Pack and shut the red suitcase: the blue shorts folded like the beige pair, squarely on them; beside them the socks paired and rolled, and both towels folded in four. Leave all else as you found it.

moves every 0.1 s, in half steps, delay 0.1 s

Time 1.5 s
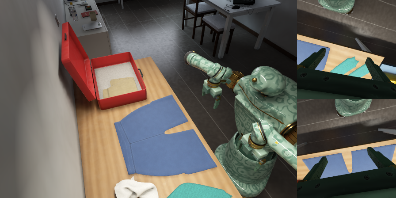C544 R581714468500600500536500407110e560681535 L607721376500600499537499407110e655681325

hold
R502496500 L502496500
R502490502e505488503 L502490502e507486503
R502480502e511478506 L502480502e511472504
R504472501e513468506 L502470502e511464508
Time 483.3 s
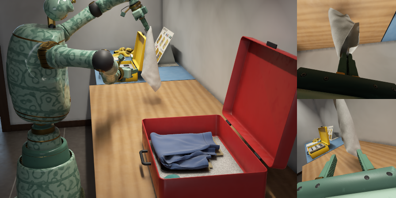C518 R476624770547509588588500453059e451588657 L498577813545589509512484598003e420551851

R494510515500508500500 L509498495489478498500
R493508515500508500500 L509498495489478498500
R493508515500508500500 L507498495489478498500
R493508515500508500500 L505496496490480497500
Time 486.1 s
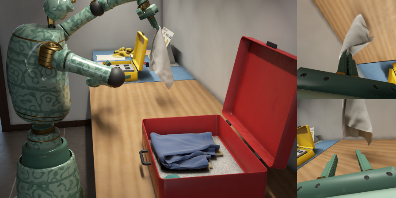C518 R468637790575509566566500425050e459615692 L510576808546588509427532561003e424549837

hold
hold
hold
hold
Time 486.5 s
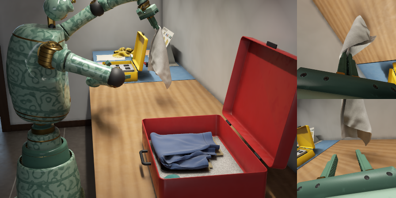C518 R468637790575509566566500425050e459615692 L510576808546588509427532561003e424549837

hold
hold
hold
hold
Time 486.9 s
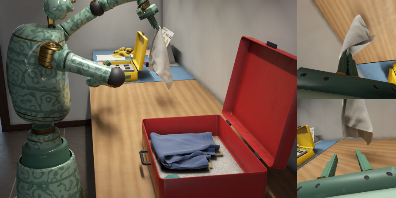C518 R468637790575509566566500425050e459615692 L510576808546588509427532561003e424549837

hold
hold
hold
hold
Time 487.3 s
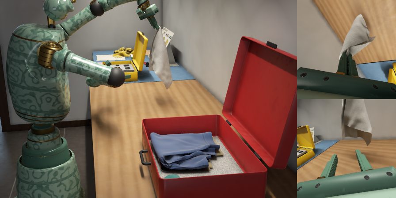C518 R468637790575509566566500425050e459615692 L510576808546588509427532561003e424549837

hold
hold
hold
hold
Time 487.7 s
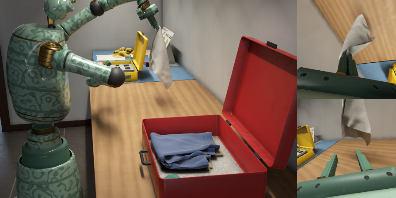C518 R468637790575509566566500425050e459615692 L510576808546588509427532561003e424549837

hold
hold
hold
hold
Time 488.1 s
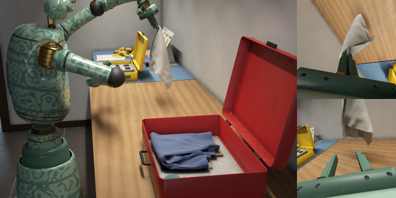C518 R468637790575509566566500425050e459615692 L510576808546588509427532561003e424549837

hold
hold
hold
hold
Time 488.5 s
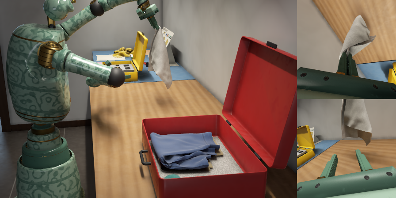C518 R468637790575509566566500425050e459615692 L510576808546588509427532561003e424549837

hold
R515498520500502500503
R530496538500504500500
R537494546500506500495
R537494545499506498500
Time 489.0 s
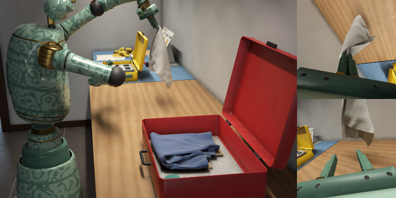C518 R471637794576509565565500424053e460614696 L510576808546588509427532561003e424549837

R537494545501506497500
R535496545502506499500e501490546
R537496545500506500500
R537494545500506500500
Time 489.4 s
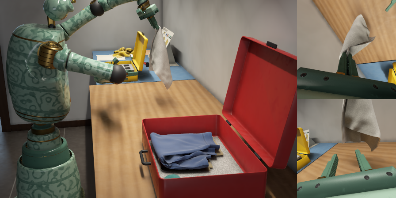C518 R479636804579508561561500421048e460613705 L510576808546588509427532561003e424548837

R537494545500506500503
R537496545500506500500
R537496545499506498495
R533494541499506498500
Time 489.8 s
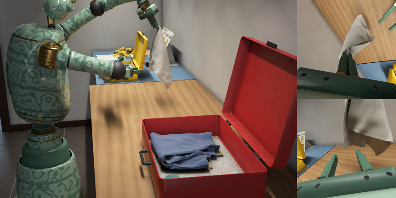C518 R487635814582508557557500418051e459612715 L510576808546588509427532561003e424548837

R519494525
hold
hold
hold
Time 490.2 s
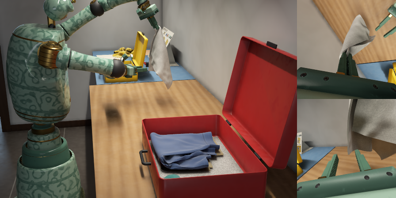C518 R492634820583507555555500417047e458611721 L510576808546588509427532561003e424548837

hold
hold
hold
hold
hold
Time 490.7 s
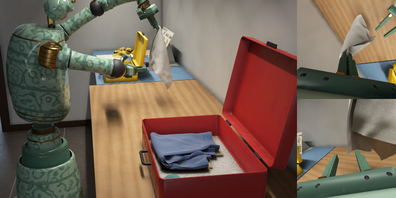C518 R492634820583507555555500417047e458611721 L510576808546588509427532561003e424548837

hold
hold
hold
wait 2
R511500509
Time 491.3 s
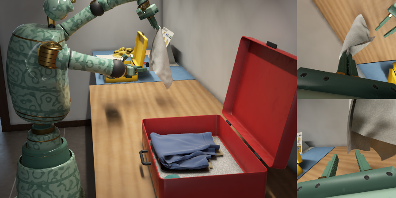C518 R492634820583507555555500417047e458611721 L510576808546588509427532561003e424548837

R523500517
R528498520
R525498519
R525498519e496486520
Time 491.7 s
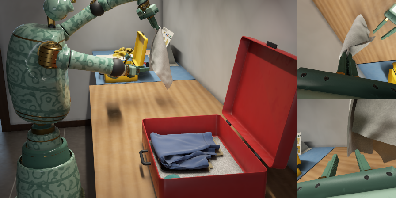C518 R496634823583507555555500417047e457610723 L510576808546588509427532561003e424548837

R525498519e495486523
R527498518
R525500517
R514498510
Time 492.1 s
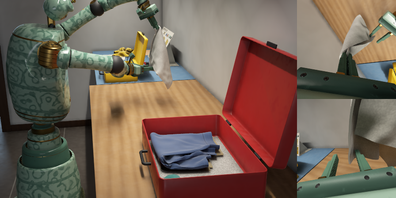C518 R502634827583507555555500417047e456608728 L510576808546588509427532561003e424548837

R503498503
hold
R498498501500500500491
hold
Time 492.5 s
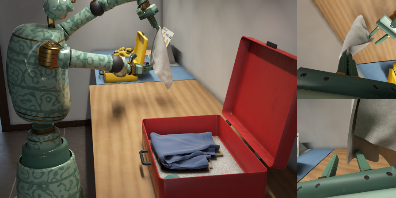C518 R504634828583507555555500417047e456607729 L510576808546588509427532561003e424548837

hold
hold
R499498498500500500490
hold
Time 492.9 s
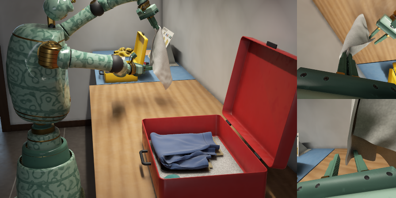C518 R504634829583507555555500417038e455607730 L510576808546588509427532561003e424548837

hold
R498500501500500500491
hold
hold
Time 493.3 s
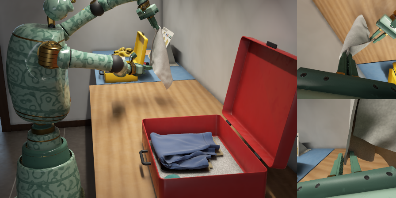C518 R504634828583507555555500417019e456607729 L510576808546588509427532561003e424548837

hold
R497498499502500499491
hold
R500498500500500500500
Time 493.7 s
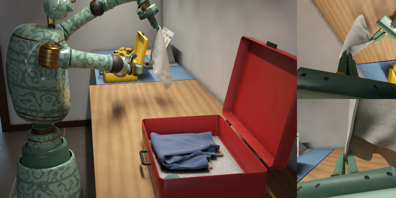C518 R504634828583507555555500417009e455608729 L510576808546588509427532561003e424548837

hold
hold
hold
R497498499500500500495
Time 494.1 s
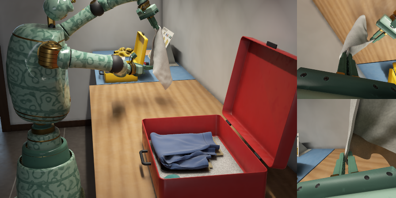C518 R504634829583507555555500417009e455608729 L510576808546588509427532561003e424548837

hold
hold
hold
hold
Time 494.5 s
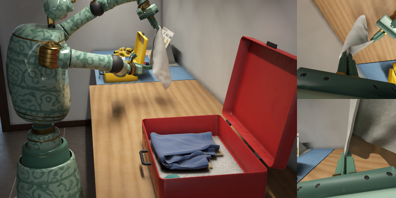C518 R504634828583507555555500417003e456607729 L510576808546588509427532561003e424548837

R500500500500500500490
hold
hold
hold
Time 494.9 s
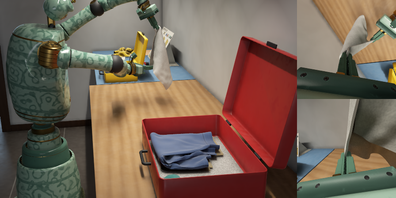C518 R504634828583507555555500417003e455608729 L510576808546588509427532561003e424548837

hold
hold
hold
hold
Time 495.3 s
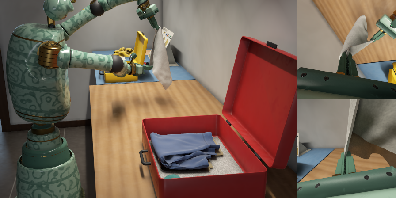C518 R504634828583507555555500417003e455608729 L510576808546588509427532561003e424548837

hold
hold
hold
hold
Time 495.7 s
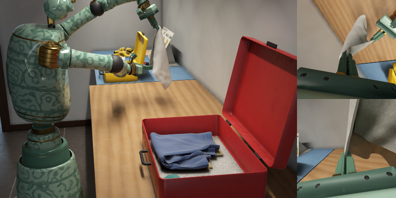C518 R504634828583507555555500417003e455608729 L510576808546588509427532561003e424548837

hold
hold
hold
R498498501e498524494
R496498501e491554486
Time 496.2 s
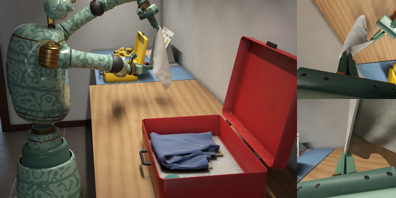C518 R504634829583507555555500417003e455608729 L510576808546588509427532561003e424548837

Re482570485
R499496498e475574488
Re470572493
R500498500e466570499
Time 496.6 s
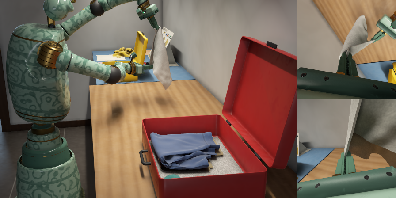C518 R504634829583508555555500417003e452620727 L510576808546588509427532561003e424548837

R498498501e459566504
Re455562509
R495496498e453556510
R485496486500498500500e470542493 L498500501498498501500
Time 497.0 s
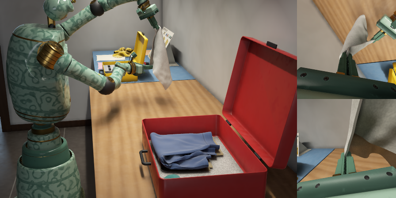C518 R504634829583508555555500417003e444634727 L510576808546588509427532561003e424548837

R474496473499496503500 L497502503497498503500
R467496467498496505500 L497502503
R465494467496496506500 L496502501498498501500
R466494469496496506500 L494502502496498501500
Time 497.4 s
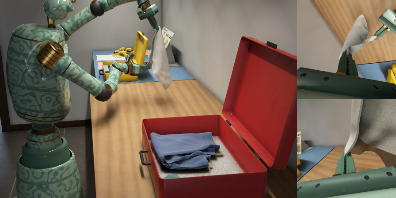C518 R498633823581511557557500418003e440641723 L510577808545589508427532560003e424549837

R466494469498496505500 L495502504496498501500
R466496469498496505500 L495502504497498503500
R466494469496494506500 L497502503497498503500
R465494467496494506500 L497502503496498501500
